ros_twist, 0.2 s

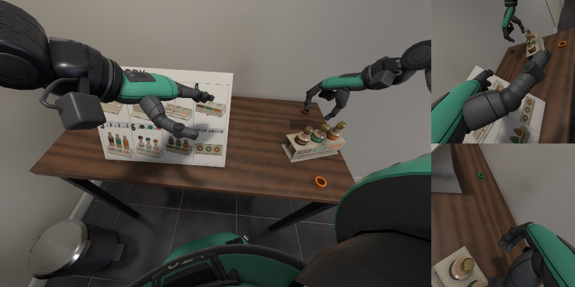R 385 -459 166, -3 -1 -100, 95 31 -4, 52, tips 15 13 125, 24 80 126, 6 81 125, -10 40 66, -21 39 60. L 368 -14 240, 6 -12 -99, -38 91 -14, 82, tips 116 -44 45, 27 -143 97, 3 -139 116, -7 -127 114, -17 -39 55. Base. Camera 120 -23 488, 57 -20 -80, -29 -96 3

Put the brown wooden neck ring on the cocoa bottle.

right_twist: {linear: {x: 0.154, y: -0.153, z: 0.000}, angular: {x: 0.01, y: -0.02, z: -0.25}}
right_gripper: {position: 0.052}
right_thumb: {thumb_x: 0.000, thumb_y: 0.000, thumb_z: 0.000}
right_index: {index_x: 0.000, index_y: 0.000, index_z: 0.000}
right_middle: {middle_x: 0.000, middle_y: 0.000, middle_z: 0.000}
right_ring: {ring_x: 0.000, ring_y: 0.000, ring_z: 0.000}
right_little: {little_x: 0.000, little_y: 0.000, little_z: 0.000}
left_twist: {linear: {x: 0.000, y: 0.000, z: 0.000}, angular: {x: 0.00, y: 0.00, z: 0.00}}
left_gripper: {position: 0.081}
left_thumb: {thumb_x: 0.000, thumb_y: 0.000, thumb_z: 0.000}
left_index: {index_x: 0.000, index_y: 0.000, index_z: 0.000}
left_middle: {middle_x: 0.000, middle_y: 0.000, middle_z: 0.000}
left_ring: {ring_x: 0.000, ring_y: 0.000, ring_z: 0.000}
left_little: {little_x: 0.000, little_y: 0.000, little_z: 0.000}
cmd_vel: {linear: {x: 0.000, y: 0.000}, angular: {z: 0.00}}
